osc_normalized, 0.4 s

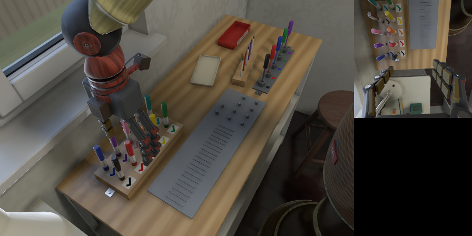R 671 159 267, 0 0 -100, -94 35 0, 101. Camera 463 476 755, 19 -63 -76, -97 -23 -6

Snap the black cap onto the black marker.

done
